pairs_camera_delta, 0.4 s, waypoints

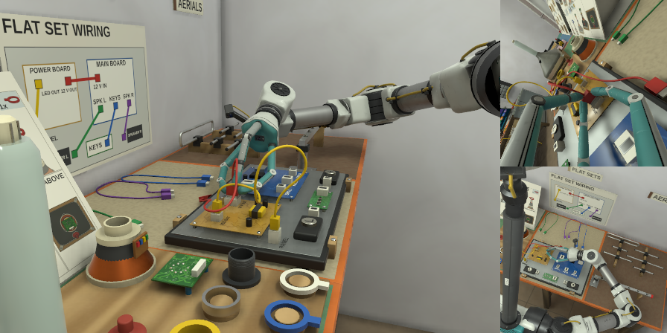R -23 33 712, -28 63 -72, 5 76 65, 14, tips 0 -8 200, 20 10 201, -8 5 201. Base. Camera 1042, 1 -96 -29

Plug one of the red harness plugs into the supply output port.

position x=-1 y=+6 z=+3 rotation rx=+0.4 ry=+0.2 rz=-0.3 grip=-14 thumb thumb_x=+0 thumb_y=+5 thumb_z=-3 index index_x=-10 index_y=-1 index_z=-4 middle middle_x=+9 middle_y=-4 middle_z=-5 | base forward=+0 left=+0 turn_left=+0.0
